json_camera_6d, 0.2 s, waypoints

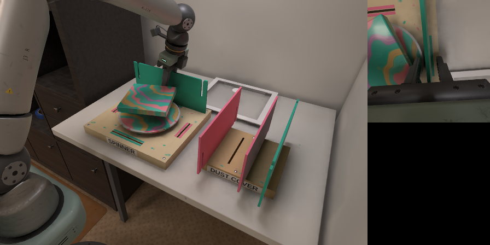R -55 -146 839, -22 69 69, 51 -52 69, 31. Base. Camera 507, 0 -80 -61
{"arm": {"position": [-0.055, -0.146, 0.839], "rotation": [-0.831, -0.504, 0.235, 0.509, -0.520, 0.685], "gripper": 0.031}, "base": [0.000, 0.000, 0.000]}

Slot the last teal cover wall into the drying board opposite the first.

{"arm": {"position": [-0.055, -0.153, 0.834], "rotation": [-0.830, -0.505, 0.237, 0.512, -0.519, 0.684], "gripper": 0.031}, "base": [0.000, 0.000, 0.000]}
